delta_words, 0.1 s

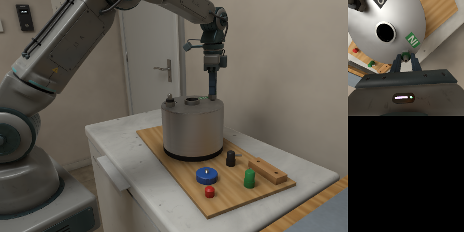R 124 202 834, 0 100 0, 25 0 97, 26. Camera 416, -1 33 94, 100 4 0

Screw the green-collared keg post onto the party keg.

R down 4 cw 30 close 25
